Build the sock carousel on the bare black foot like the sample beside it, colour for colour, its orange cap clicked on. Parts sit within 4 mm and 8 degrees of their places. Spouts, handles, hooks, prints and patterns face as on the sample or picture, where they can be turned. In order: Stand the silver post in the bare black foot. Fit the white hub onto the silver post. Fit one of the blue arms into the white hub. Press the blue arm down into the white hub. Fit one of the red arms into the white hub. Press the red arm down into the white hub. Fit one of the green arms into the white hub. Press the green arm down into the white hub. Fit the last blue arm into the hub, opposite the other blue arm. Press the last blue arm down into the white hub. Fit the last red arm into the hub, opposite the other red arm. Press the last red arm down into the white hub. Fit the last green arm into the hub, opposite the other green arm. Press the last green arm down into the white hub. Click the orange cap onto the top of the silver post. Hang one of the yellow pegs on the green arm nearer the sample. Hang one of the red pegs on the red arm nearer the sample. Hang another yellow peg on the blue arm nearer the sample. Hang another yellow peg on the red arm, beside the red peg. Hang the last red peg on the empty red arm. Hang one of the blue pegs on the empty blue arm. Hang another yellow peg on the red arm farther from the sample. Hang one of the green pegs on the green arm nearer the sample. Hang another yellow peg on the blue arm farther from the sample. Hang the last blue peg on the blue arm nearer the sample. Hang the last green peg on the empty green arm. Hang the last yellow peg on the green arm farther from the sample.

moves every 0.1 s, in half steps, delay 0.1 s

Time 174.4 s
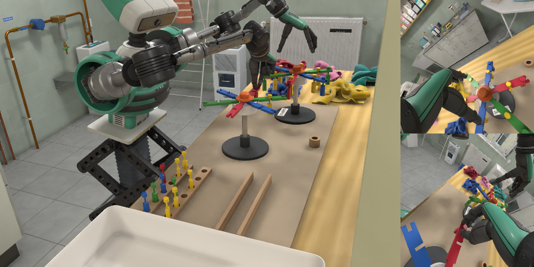C526 R538611562492600505541499591012t516533625i524560626m507560625r490541561l479540555e464569492 L580593601500600500403500525096t515512623i521394624m504394625r487393622l472396602e523582676

Rt500496500i500506500r500500502l500500502
Rm500503500l500499503
Ri500501500r500500502
R500496500r500500502l500500502
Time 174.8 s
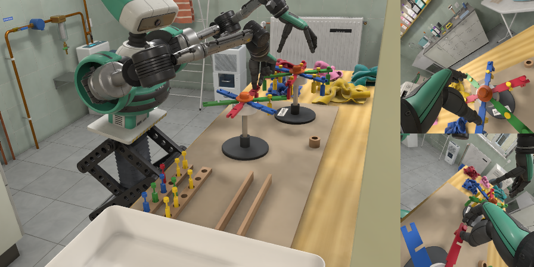C526 R538611562492600505541499591021t516529625i524565626m507565625r490541563l478539558e464569492 L580593601500600500403500525096t515512623i521394624m504394625r487393622l472396602e523582676

R500484500
R498470498r500500502
R486460489500498500500l501500501e486482497
R472458476500496500500r500499501
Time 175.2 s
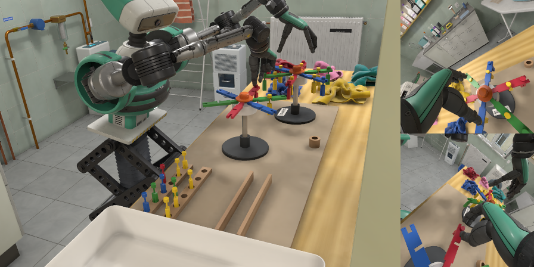C526 R537605561492600505541498591021t516529625i524565626m507565625r490541565l478540559e463567493 L580594601500600500403500525096t515512623i521394624m504394625r487393622l472396602e524582676

R451462458498494498500r500499501
R436466442498494498500
R426476434498494498500e433500450
R424486432498492500500e426506450
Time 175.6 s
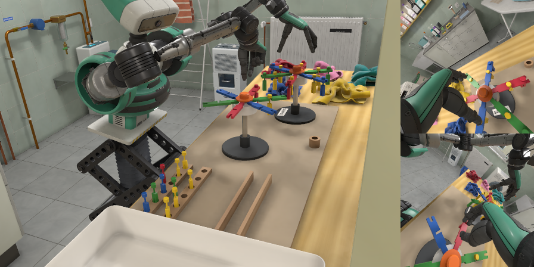C526 R525598550494600504537499593021t516529625i524565626m507565625r490540566l479539560e451567483 L580593601500600500403500525096t515512623i521394624m504394625r487393622l472396602e524582676

R424494432498492500500e424516452
R424500432500494500500e423522456
R424506430500494500500e420524461
R424510430498492498500e419526467
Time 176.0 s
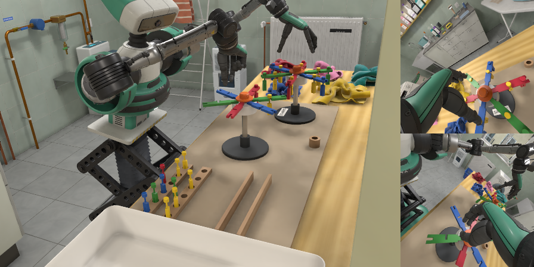C526 R509598535495600503532498595021t516529625i524565626m507565625r490540566l479539560e433571474 L580594601500600500403500525096t515512623i521394624m504394625r487393622l472396602e524582676

R424518432498492498500
R426524434498492500500
R430534435498492500500
R431542435498492500500
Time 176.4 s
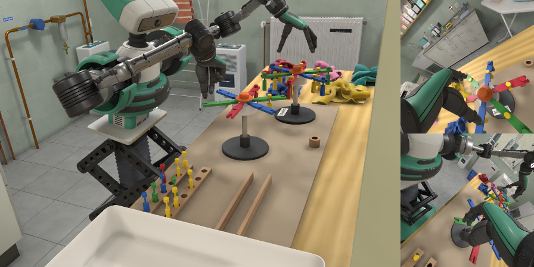C526 R493603520498600502527499596021t516529625i524565626m507565625r490540566l479539560e416579469 L580593601500600500403500525096t515512623i521394624m504394625r487393622l472396602e524582676

R435554440498492500500
R441562447498494500500
R450574455498494500500
R460584463500492500500
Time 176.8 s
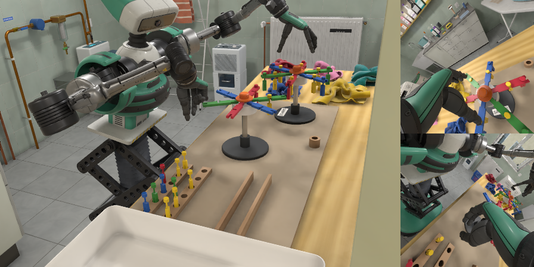C526 R480616509499600501522499598021t516529625i524565626m507565625r490540566l479539560e400589468 L580593601500600500403500525096t515512623i521394624m504394625r487393622l472396602e524582676

R474582476500494500500
R486574487498496498500
R495556495498496498500
R498536500
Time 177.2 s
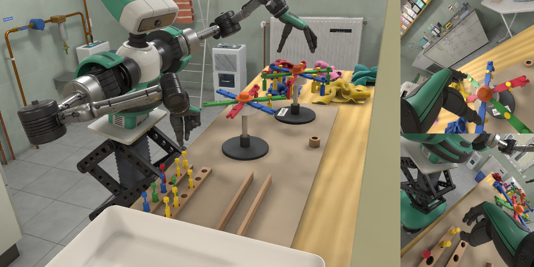C526 R476632505500600501518499598021t516529625i524565626m507565625r490540566l479539560e394594470 L580593601500600500403500525096t515512623i521394624m504394625r487393622l472396602e524582676

R500518500
hold
hold
hold
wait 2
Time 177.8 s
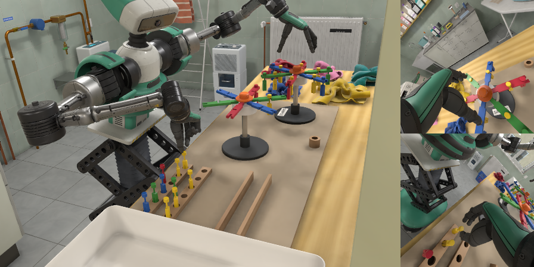C526 R476634505500600501518499598021t516529625i524565626m507565625r490540566l479539560e393594470 L580593601500600500403500525096t515512623i521394624m504394625r487393622l472396602e524582676

hold
R500510502500500502500
R502520502499500504500
R502522500
R500518500
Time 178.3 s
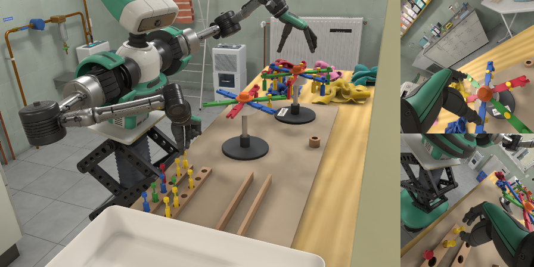C526 R476638505498600500518500598021t516529625i524565626m507565625r490540566l479539560e394594469 L580593601500600500403500525096t515512623i521394624m504394625r487393622l472396602e524582676

R498510500
hold
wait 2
Rt499506500i500493500m500495500
hold
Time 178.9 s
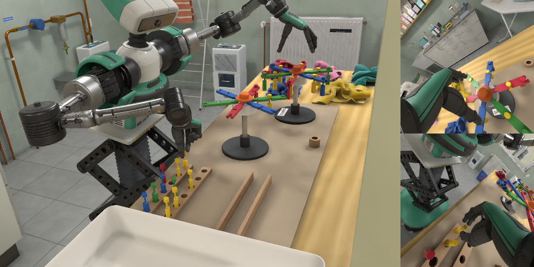C526 R476639505498600500518500598021t516529625i524565626m507565625r490540566l479539560e394594470 L580593601500600500403500525096t515512623i521394624m504394625r487393622l472396602e524582676

Rt500506500i500493499m500495500
Rt500502499i500497499m500499500
Rt501505498i500496499m500498499r500500498l500500498
Rr500500497
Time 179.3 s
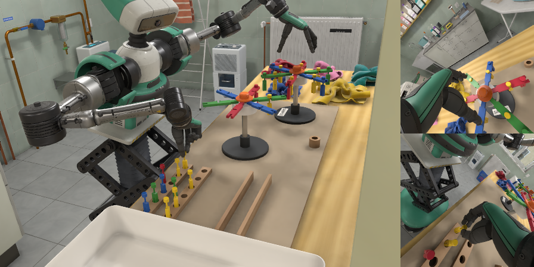C526 R476639505498600500518500598009t515535624i524558625m507560625r490540566l479539560e394594470 L580593601500600500403500525096t515512623i521394624m504394625r487393622l472396602e524582676

Rl500500497
Rr500500497
Rt500503500l500500498
Rr499501498
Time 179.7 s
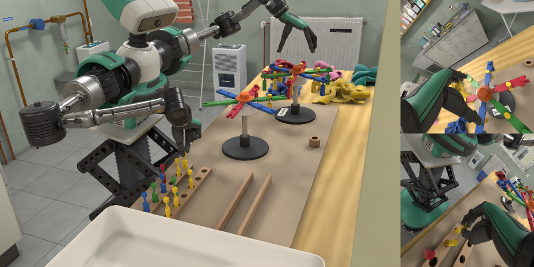C526 R476639505498600500518500598007t515536624i524557626m507559625r491540562l479540557e394594470 L580593601500600500403500525096t515512623i521394624m504394625r487393622l472396602e524582676

Rl500501499
R500496500
R500482502
R500466502
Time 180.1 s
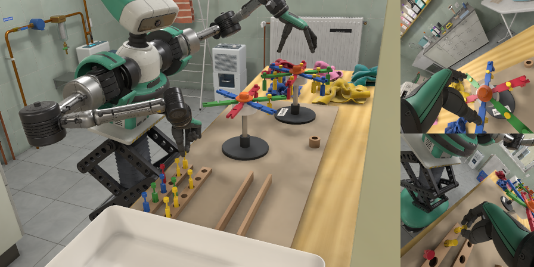C526 R476638505498600501518500598007t515536624i524557625m507559625r490541561l478540555e394594470 L580593601500600500403500525096t515512623i521394624m504394625r487393622l472396602e524582676

R500458502
R501450504500504500500
R507434514500510500500
R518420524500514500500
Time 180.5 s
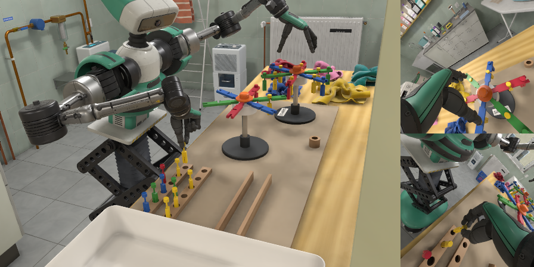C526 R477628506499600500520500598007t515536624i524557625m507559625r490541561l478540555e395593469 L580593601500600500403500525096t515512623i521394624m504394625r487393622l472396602e524582676

R526412534500516500500
R533408539500516500500
R538408544500516500500e547450499 Le502500500
R540410547500518500500e546440503
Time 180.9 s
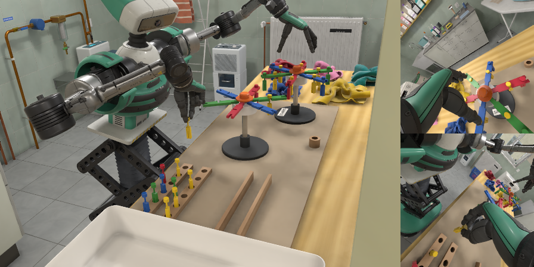C526 R483609513499600500531500595007t515536624i524557625m507559625r490541561l478540555e405585468 L580593601500600500403500525096t515512623i521394624m504394625r487393622l472396602e524582676

R541410549500518498500
R542414553500518498500
R546416554500518500500
R548420557500518500500
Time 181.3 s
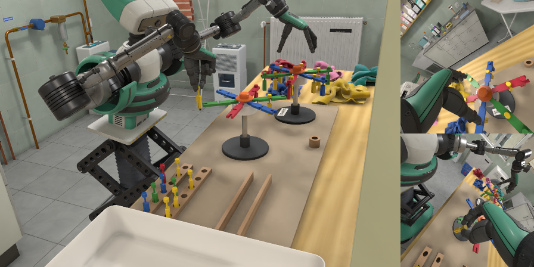C526 R492590524499600500544501590007t515536624i524557625m507559625r490541561l478540555e417573470 L580593601500600500403500525096t515512623i521394624m504394625r487393622l472396602e524582676

R551424559500516498500e559438530
R554432564500516498500e558436538
R559444569500518500500e561442543
R561464572500518500500e558452544
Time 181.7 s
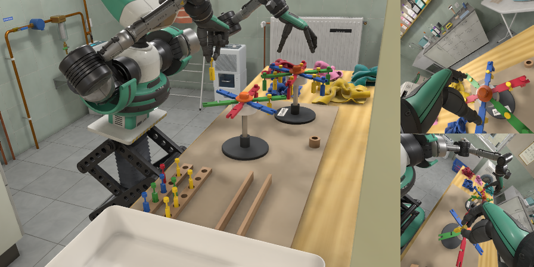C526 R504574538498600500555501583007t515536624i524557625m507559625r490541561l478540555e431560478 L580593601500600500403500525096t515512623i521394624m504394625r487393622l472396602e524582676

R560492567500516498500e549466539
R553524560500514498500e539482528
R541560547500516498500e530498514
R532588535500518498500e516508501
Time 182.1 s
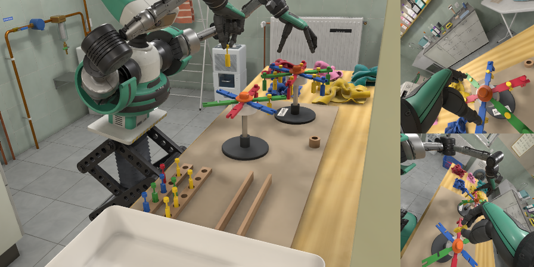C526 R516575552498600500565501576007t515536624i524557625m507559625r490541561l478540555e440555485 L580594601500600500403500525096t515512623i521394624m504394625r487393622l472396602e524582676

R522604523500516498500e506512493
R513608515500516498500t501504499i499497499m500498500e502514490
R505602507500516498500e498514489
R502586502500514500500e498512491
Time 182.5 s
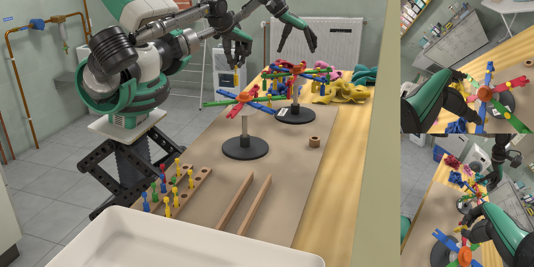C526 R521597557499600500574501567007t515536624i524557625m507559625r490541561l478540555e441557484 L580593601500600500403500525096t515512623i521394624m504394625r487393622l472396602e524582676

R500560500500508500500e499510494
R498538500
R498518500
hold
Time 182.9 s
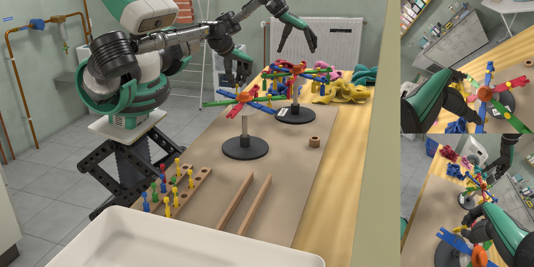C526 R521609557499600500577501564007t515536624i524557625m507559625r490541561l478540555e442559483 L580593601500600500403500525096t515512623i521394624m504394625r487393622l472396602e524582676

hold
R500498500
hold
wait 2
R487498491498500498500
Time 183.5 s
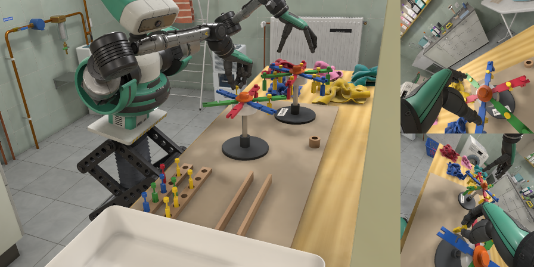C526 R521609557499600500577501564007t515536624i524557625m507559625r490541561l478540555e442559483 L580593601500600500403500525096t515512623i521394624m504394625r487393622l472396602e524582676

R476498485496498497500
R475498485
R476498485498498500500
R480500486
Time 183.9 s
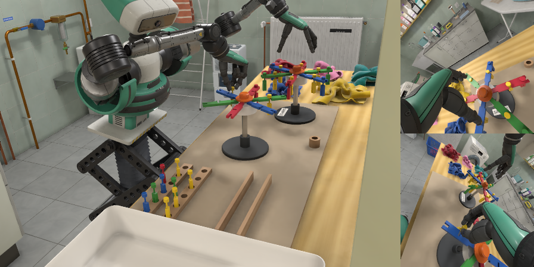C526 R516609554500600498576501564007t515536624i524557625m507559625r490541561l478540555e437560480 L580593601500600500403500525096t515512623i521394624m504394625r487393622l472396602e524582676

R484502489
R487504491
R493506494
R496506497
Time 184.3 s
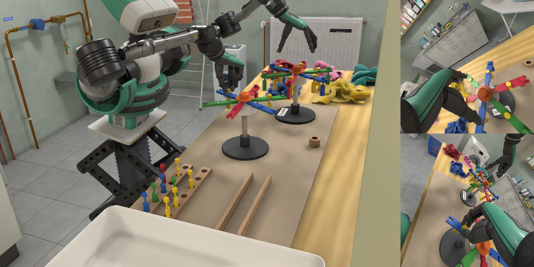C526 R513610552500600498576501565007t515536624i524557625m507559625r490541561l478540555e434562478 L580593601500600500403500525096t515512623i521394624m504394625r487393622l472396602e524582676

hold
hold
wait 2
Rt500502499i500498499
Rt501500500i500499500m500499500
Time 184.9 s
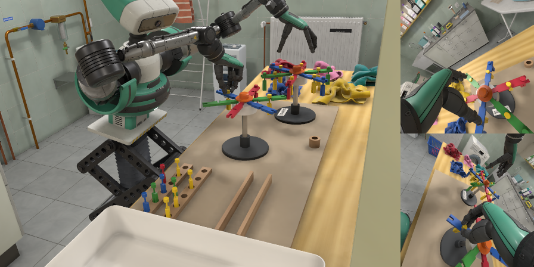C526 R513610551500600498576501565007t515536624i524557625m507559625r490541561l478540555e434562478 L580593601500600500403500525096t515512623i521394624m504394625r487393622l472396602e524582676

Rt500499500i500501500m500501500
Rt500499500i500502500m500502500
Rt500498500i500503500m500503500
Rt500497500i500504500m500504500
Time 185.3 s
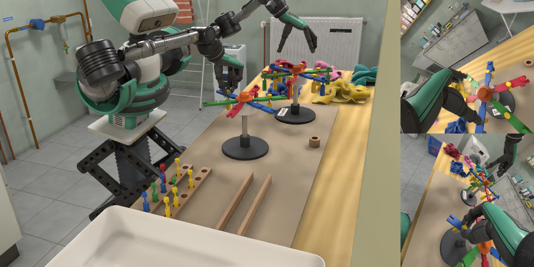C526 R513610551500600498576501565010t515534625i524558625m507560625r490541561l478540555e434562478 L580593601500600500403500525096t515512623i521394624m504394625r487393622l472396602e524582676

Rt500495500i500506500m500505500r500500502l500500501
Rl500499503
Rr500500502
Rr500500502l501499503
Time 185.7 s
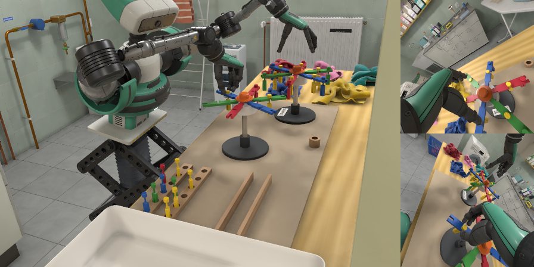C526 R513610551500600498576501565020t515529625i524564625m507565625r490541563l478540557e434562478 L580593601500600500403500525096t515512623i521394624m504394625r487393622l472396602e524582676

R500492502r500500502l501500501
R500478502r500500502l501500501e497488505
R505470503
R515468507500502500500
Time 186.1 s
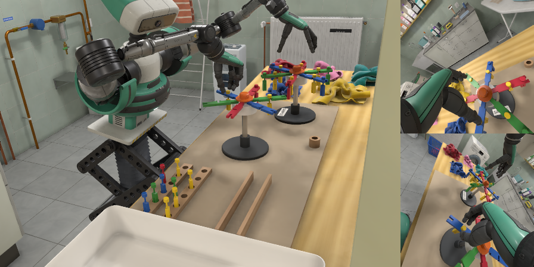C526 R513607552500600498576501565021t515529625i524565625m507565625r490541565l479539559e434560479 L580593601500600500403500525096t515512623i521394624m504394625r487393622l472396602e524582676

R536472515502506500500
R560478524502508500500
R575486532502508500500e561480543
R581492535502508500500e564482548
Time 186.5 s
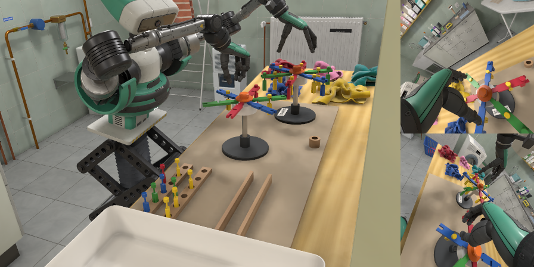C526 R523602556499600499579501561021t515529625i524565625m507565625r490541565l479539559e443556486 L580593601500600500403500525096t515512623i521394624m504394625r487393622l472396602e524582676

R571500531502508500500e557492542
R554508523502506498500e541498531
R532518513502504498500
R513522505
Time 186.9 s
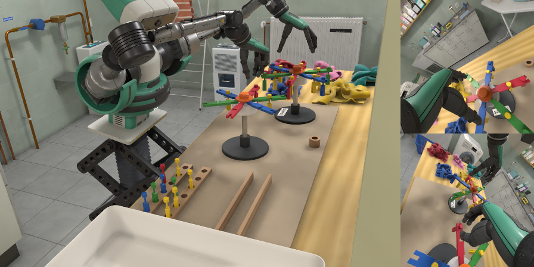C526 R537603562499600500582501558021t515529625i524565625m507565625r490541565l479539559e453555493 L580594601500600500403500525096t515512623i521394624m504394625r487393622l472396602e524582676

R502520500
hold
hold
hold
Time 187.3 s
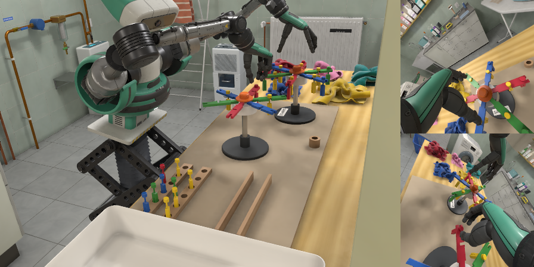C526 R538606562499600501582500557021t515529625i524565625m507565625r490541565l479539559e454556493 L580593601500600500403500525096t515512623i521394624m504394625r487393622l472396602e524582676

hold
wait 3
R500512500500502500500
R500522500
R500524500
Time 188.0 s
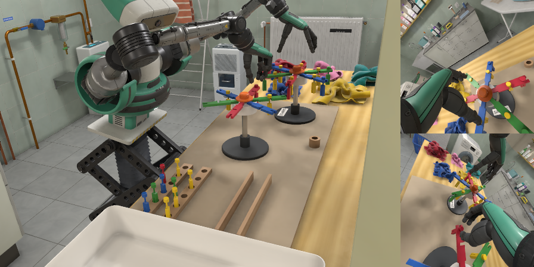C526 R538608562499600501583500556021t515529625i524565625m507565625r490541565l479539559e454557492 L580593601500600500403500525096t515512623i521394624m504394625r487393622l472396602e524582676

R500518500
R500512500
hold
hold
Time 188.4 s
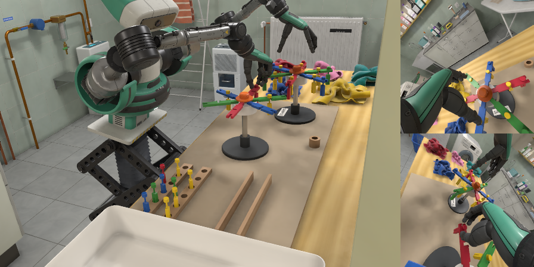C526 R538611562499600501583500556021t515529625i524565625m507565625r490541565l479539559e455558492 L580593601500600500403500525096t515512623i521394624m504394625r487393622l472396602e524582676

hold
Rt500505500i500495500m499495500
hold
Rt500505500i500495500m500495500
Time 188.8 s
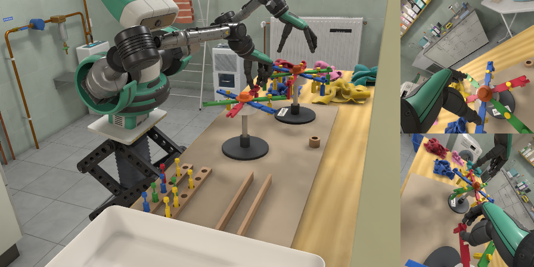C526 R538611562499600501583500556014t515532625i524561625m506562625r490541565l479539559e455558492 L580593601500600500403500525096t515512623i521394624m504394625r487393622l472396602e524582676

Rt500501500i500499500m500499500
Rt500504499i499498499m500498499r500500499l500500499
Rt500503500i500497500m500497500r500500501l500499500
Rt500504499i500498500m500498500r500499500l500500499
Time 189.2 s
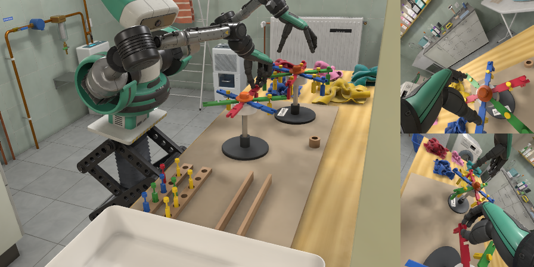C526 R538611562499600501583500556008t515535624i524559625m506559625r490541565l479539559e454558492 L580593601500600500403500525096t515512623i521394624m504394625r487393622l472396602e524582676

Rr500500498l500500498
Rt500505499i499497499m500498499r500500497
Ri499496499r500500497l501501498
Rr500501498l501501498
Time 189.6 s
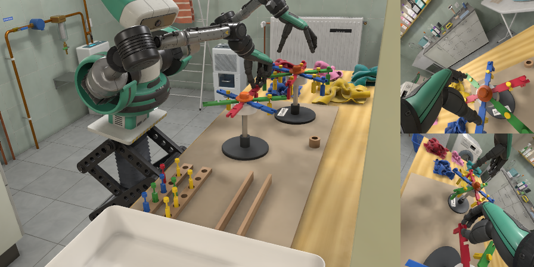C526 R538611562499600501583500556007t515536624i524558626m506558625r490540563l479539557e454558492 L580593601500600500403500525096t515512623i521394624m504394625r487393622l472396602e524582676

Rm500498499r500501498
Rl500500499
R498498500500496500500
R498498500500490500500
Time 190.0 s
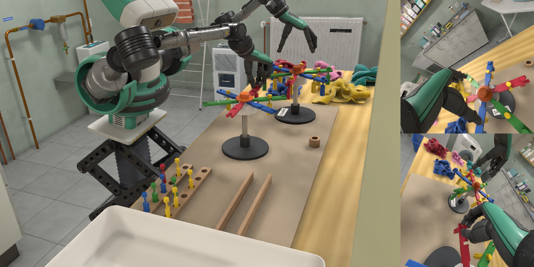C526 R538611562499600501582500557007t515536625i524558626m506558625r490541561l479540555e455558492 L580593601500600500403500525096t515512623i521394624m504394625r487393622l472396602e524582676

R500498500500484500500
R500496500500478500500
R500496498500478500500e511518496
R500496498502482500500t501504499m500499500
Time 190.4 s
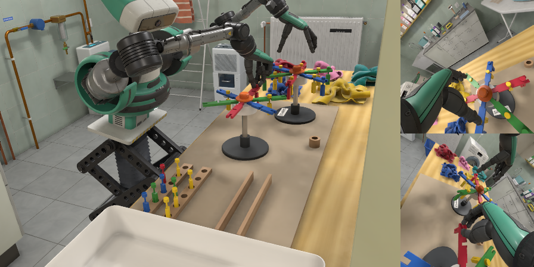C526 R538610562499600500573500569007t515536625i524558626m506558625r490541561l479540555e456562490 L580593601500600500403500525096t515512623i521394624m504394625r487393622l472396602e524582676

R500496500502486500500
hold
Ri500498499
Rt501503499
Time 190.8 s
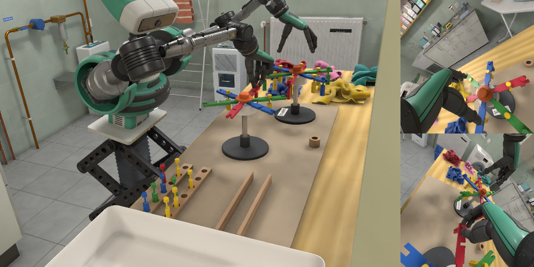C526 R538610562499600501568500573007t515536625i524558626m506558625r490541561l479540555e457564490 L580593601500600500403500525096t515512623i521394624m504394625r487393622l472396602e524582676

Rr500500501
Rt501504498i499497499l500500501
hold
Rr500500499l501500500
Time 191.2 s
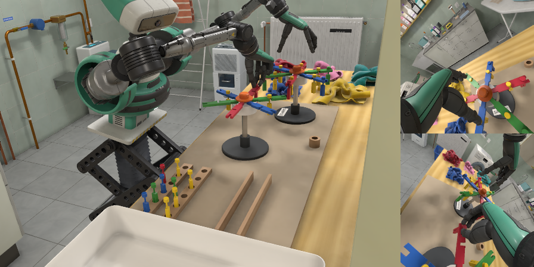C526 R538610562499600501569500573007t515536624i524558625m506558625r490541562l478540556e457564490 L580593601500600500403500525096t515512623i521394624m504394625r487393622l472396602e524582676

hold
hold
R498500500503502496500
R496498499508504491500
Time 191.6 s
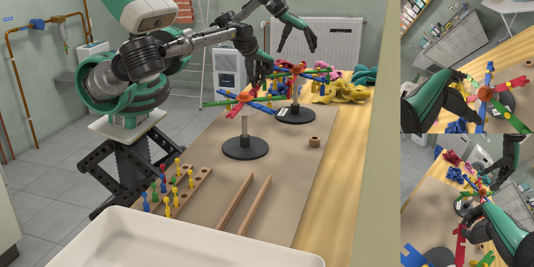C526 R538610562500600502569499572007t515536624i524558625m506558625r490541561l479540556e457564489 L580593601500600500403500525096t515512623i521394624m504394625r487393622l472396602e524582676

R494498499
R494500501503498496500
R498502502
R502502500500500500500
